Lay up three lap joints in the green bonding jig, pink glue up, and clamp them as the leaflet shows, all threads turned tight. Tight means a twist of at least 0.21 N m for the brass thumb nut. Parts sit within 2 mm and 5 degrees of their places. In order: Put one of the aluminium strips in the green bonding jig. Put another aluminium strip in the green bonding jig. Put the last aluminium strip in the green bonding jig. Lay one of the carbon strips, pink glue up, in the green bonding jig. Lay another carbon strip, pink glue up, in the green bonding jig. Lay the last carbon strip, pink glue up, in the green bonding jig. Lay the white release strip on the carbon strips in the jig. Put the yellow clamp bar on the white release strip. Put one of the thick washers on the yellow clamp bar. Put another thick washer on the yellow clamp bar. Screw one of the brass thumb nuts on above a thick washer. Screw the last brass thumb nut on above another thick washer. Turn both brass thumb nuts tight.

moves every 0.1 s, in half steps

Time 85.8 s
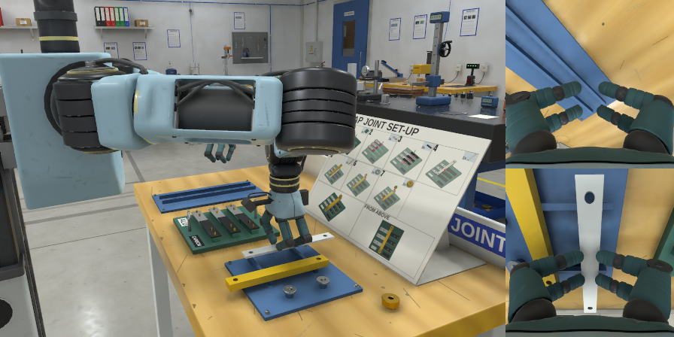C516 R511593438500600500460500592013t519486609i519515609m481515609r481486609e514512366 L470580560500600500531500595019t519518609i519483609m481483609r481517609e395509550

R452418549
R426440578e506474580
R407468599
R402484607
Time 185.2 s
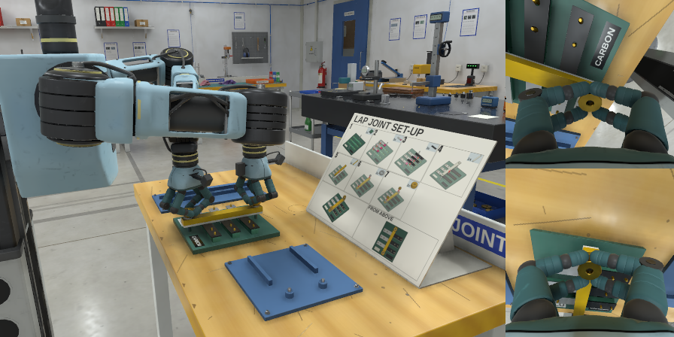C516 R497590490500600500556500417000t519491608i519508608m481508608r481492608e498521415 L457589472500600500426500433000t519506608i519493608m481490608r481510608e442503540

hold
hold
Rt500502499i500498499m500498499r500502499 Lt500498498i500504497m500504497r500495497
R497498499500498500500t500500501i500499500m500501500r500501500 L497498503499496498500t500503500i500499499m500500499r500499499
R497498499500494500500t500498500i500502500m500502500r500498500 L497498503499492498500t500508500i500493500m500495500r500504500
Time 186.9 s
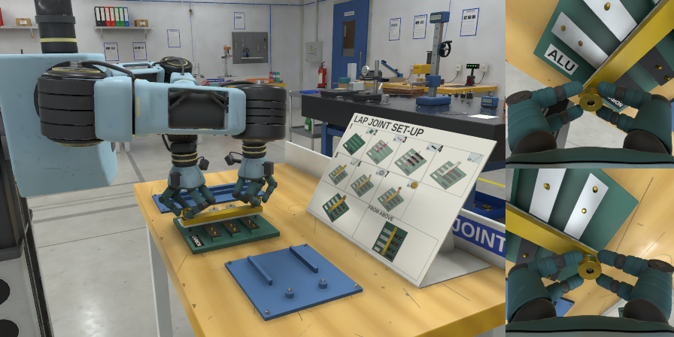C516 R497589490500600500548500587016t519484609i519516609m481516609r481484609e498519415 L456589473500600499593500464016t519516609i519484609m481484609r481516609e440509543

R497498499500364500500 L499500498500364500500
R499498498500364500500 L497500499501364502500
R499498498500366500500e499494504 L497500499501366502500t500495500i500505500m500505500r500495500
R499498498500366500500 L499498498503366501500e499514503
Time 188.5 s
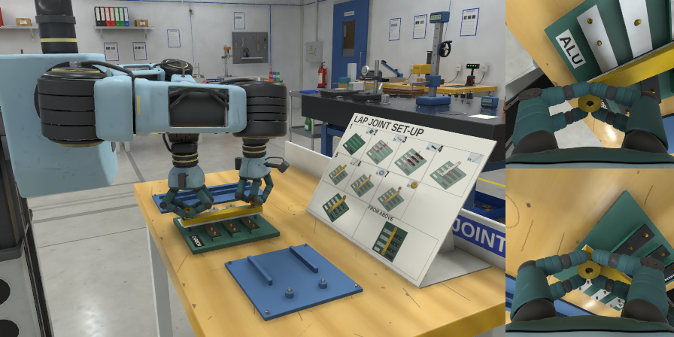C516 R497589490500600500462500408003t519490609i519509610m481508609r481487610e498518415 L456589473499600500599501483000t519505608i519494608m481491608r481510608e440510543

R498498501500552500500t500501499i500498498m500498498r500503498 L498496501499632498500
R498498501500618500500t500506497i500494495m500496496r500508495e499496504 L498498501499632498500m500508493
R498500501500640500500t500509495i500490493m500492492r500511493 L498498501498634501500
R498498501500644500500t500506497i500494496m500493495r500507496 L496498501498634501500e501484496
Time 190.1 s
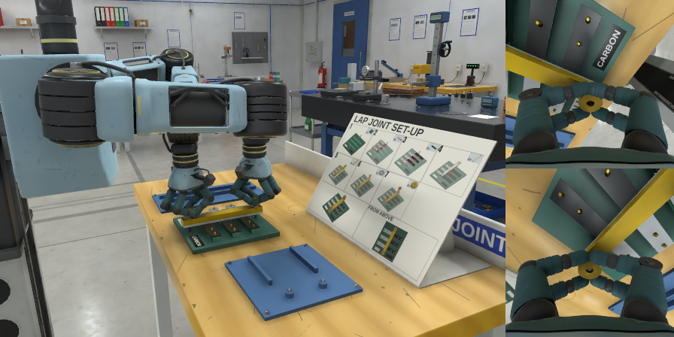C516 R497589490500600500410500543000t519492608i519507608m481508608r481491608e498518415 L457590472500600500427500432000t519503607i519493608m481494608r481510608e442504540

L494496502498590501500
Lt500496498i500512492r500488493
hold
Lt500497498i500514491m500505494
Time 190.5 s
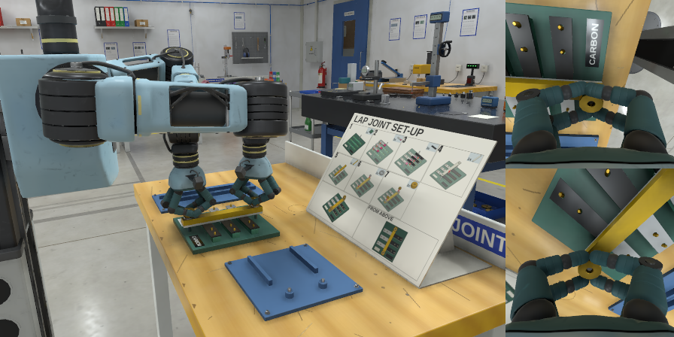C516 R497589490500600500410500543000t519492608i519507608m481508608r481491608e498518415 L457590472500600499411499455000t519501606i519491609m481497607r481509608e441503540

L494494502
Rr500508494 Li500515491m500505494
Rt500503497i500496496m500495495r500504496 L494494502t500502499i500510493m500501496r500492495
Rt500496499i500504499m500503498r500497499 Lt500510501i500500497m500492499r500501498
Rt500492501i500509501m500508500r500492501 Lt500516502i500493499m500486501r500507500
R497496499t500491502i500510502m500509501r500491502 Li500492500m500486501r500507500
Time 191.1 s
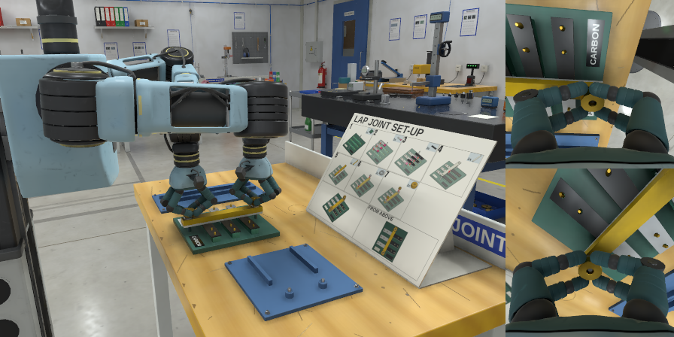C516 R497589490500600500410500543008t519487608i519511607m481512608r481489607e498518415 L457589472499600500410499456006t519510607i519488608m481488608r481514609e442502540

Rt500493502i500511503m500508502r500489503 Lt500514503m500489501r500505500
Rt500497501m500506502r500495502 Lt500509502m500496501
Ri500502501m500502501r500499501 Lt500502501r500501500
Rt500501500i500499500m500499500r500501500 Lt500498500m500501500r500499500
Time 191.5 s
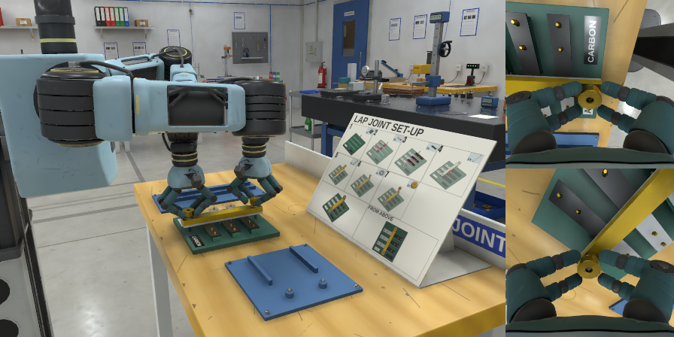C516 R497589490500600500410500544020t519482610i519518609m481519609r481482610e498518415 L456589473500600500410499456021t519520610i519483609m481482609r481518609e441502540

R499494498 L499494498r500499500
R497486499 L497486499
R497474499 L497474499t500499500
R497464499t500494500i500506500m500506500r500494500 L497466499t500506500i500493500m500494500r500506500
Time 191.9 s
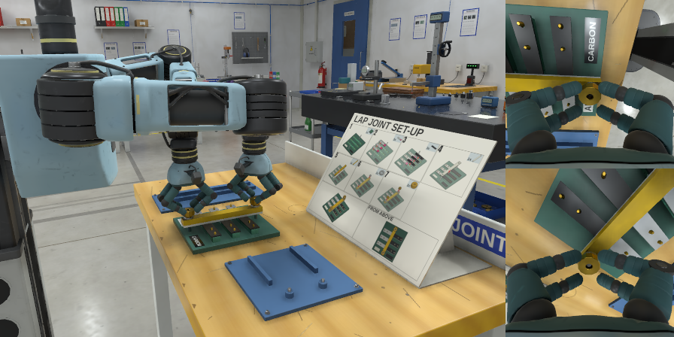C516 R497587490500600500410500544018t519483609i519517609m481517609r481483609e498517415 L456587473500600499410499456018t519518609i519483609m481482609r481517609e441501541

R499446496t500492500i500508500m500508500r500492500 L499450498t500507500i500492500m500493500r500508500
R503432491t500495500i500505500m500505500r500495500 L500440506
R518428457t500489506i500512507m500512507r500488507 L504430532t500503500r500504500
R533432420t500482517i500517519m500517519r500483519 L509432567t500503502i500497502m500497502r500503502
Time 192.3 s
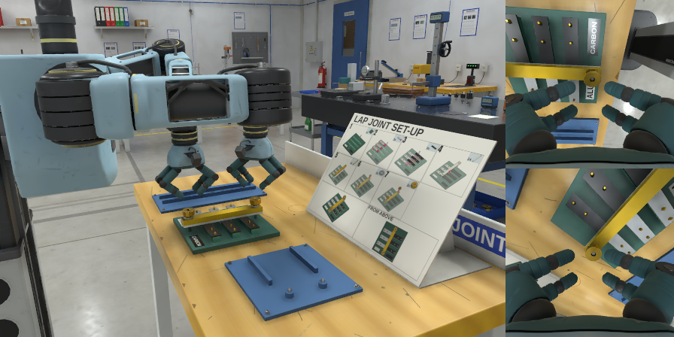C516 R498575486500600500410500544040t519472614i519528613m481527613r481473613e500512412 L457576476500600499410500456033t519525610i519476609m481476609r481525609e437496544

R550450386t500484518e527468387 L515446600t500514512i500484514m500484514r500516514
R558464371 L518466622t500518520i500482520m500482520r500518520
R557478369t500496505i500506505m500506505r500494505 L518480635i500485516m500485516e392506564
R552482379 L518486637t500506507r500507508e399510551
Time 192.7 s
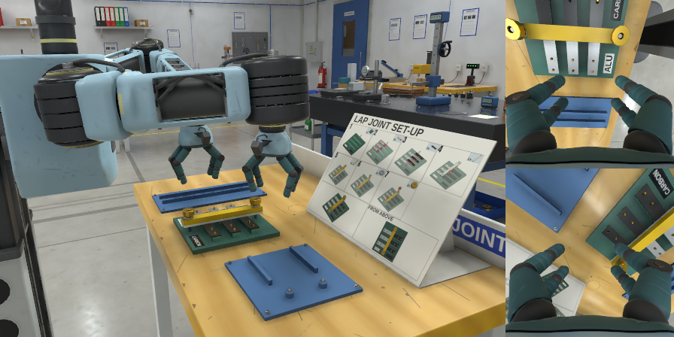C516 R508569464500600501410500544068t519458629i519541628m481541629r481459629e504508390 L460570497500600499410499456069t519543629i519458628m481458628r481542628e419495557

R539488406 L516486629
R526492435 L515488615
R512496465 L511492587
L507496561
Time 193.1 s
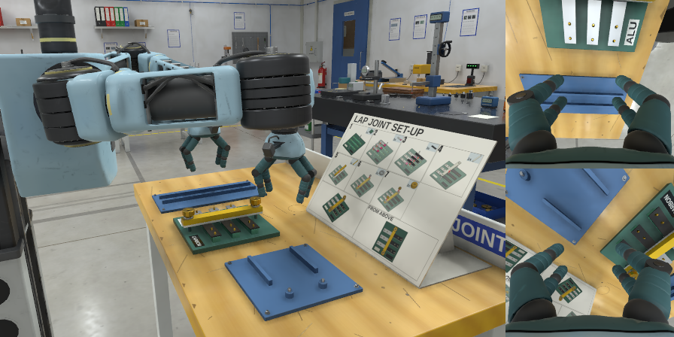C516 R512567454500600501410500544070t519457630i519543629m481543629r481457629e503507378 L463568516500600499410499456070t519543629i519457629m481457629r481543629e404498563

L504498532
hold
R499500498
hold
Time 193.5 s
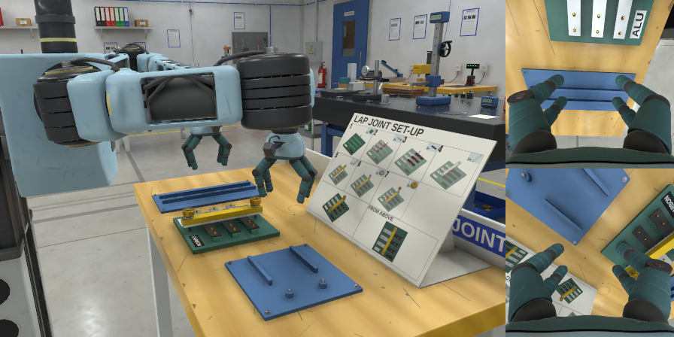C516 R513567453500600500410500544070t519457630i519543629m481543629r481457629e503507377 L464567519500600499410499456070t519543629i519457629m481457629r481543629e403498563

hold
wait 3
L499500496
hold
hold
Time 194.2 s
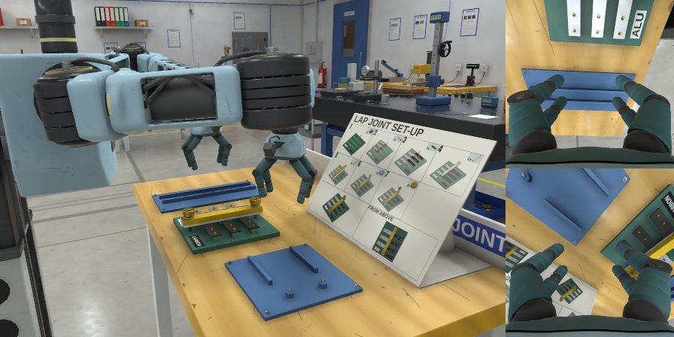C516 R513568453500600500410500544070t519457630i519543629m481543629r481457629e503507377 L464568519500600500410499456070t519543629i519457629m481457629r481543629e403498563

hold
L497498499
hold
hold
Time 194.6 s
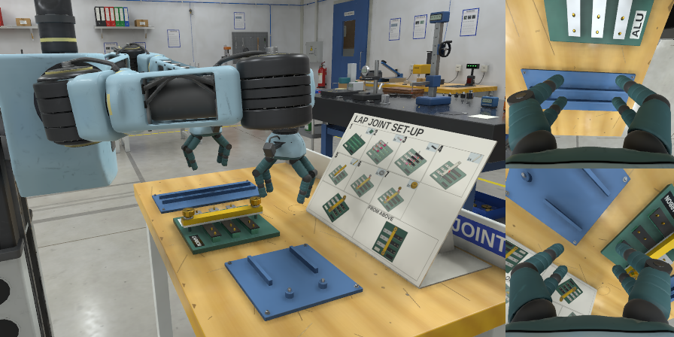C516 R513568453500600500410500544070t519457630i519543629m481543629r481457629e503507377 L464568519500600500410499456070t519543629i519457629m481457629r481543629e403498563

hold
hold
hold
hold
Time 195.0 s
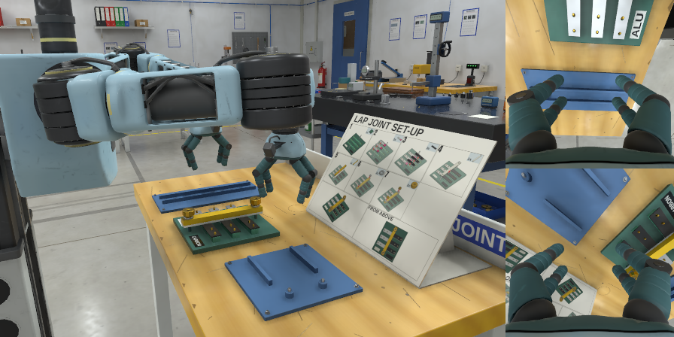C516 R513568453500600500410500544070t519457630i519543629m481543629r481457629e503507377 L464567519500600500410499456070t519543629i519457629m481457629r481543629e403498563

done
